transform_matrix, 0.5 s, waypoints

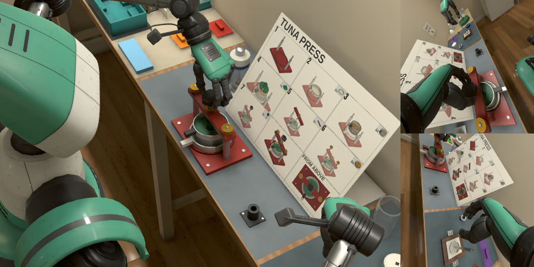R 464 -302 170, 0 -1 -100, 64 76 -1, 34, tips 15 22 124, 23 71 126, 6 71 125, -10 40 66, -21 39 60. L 462 149 153, 1 1 -100, -21 98 1, 39, tips 16 -20 125, 24 -73 125, 7 -74 125, -10 -43 56, -22 -42 51. Base. Camera 20 -672 1041, 30 60 -74, 89 -46 -1
right matrix: -0.764 0.645 -0.004 0.464 0.645 0.764 -0.008 -0.302 -0.002 -0.009 -1.000 0.170; gripper: 0.034; thumb: 0.015 0.022 0.124; index: 0.023 0.071 0.126; middle: 0.006 0.071 0.125; ring: -0.010 0.040 0.066; little: -0.021 0.039 0.060
left matrix: -0.977 -0.211 0.011 0.462 -0.211 0.977 0.010 0.149 -0.013 0.007 -1.000 0.153; gripper: 0.039; thumb: 0.016 -0.020 0.125; index: 0.024 -0.073 0.125; middle: 0.007 -0.074 0.125; ring: -0.010 -0.043 0.056; little: -0.022 -0.042 0.051
base: 0.000 0.000 0.000

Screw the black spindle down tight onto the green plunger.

right matrix: -0.764 0.645 -0.004 0.465 0.645 0.764 -0.008 -0.302 -0.002 -0.009 -1.000 0.170; ring: -0.010 0.041 0.065; little: -0.021 0.039 0.059
left matrix: -0.590 0.807 0.006 0.464 0.807 0.590 0.001 0.149 -0.003 0.006 -1.000 0.153; gripper: 0.023; thumb: 0.014 -0.038 0.120; index: 0.023 -0.063 0.123; middle: 0.007 -0.063 0.122; ring: -0.010 -0.042 0.056; little: -0.021 -0.042 0.051
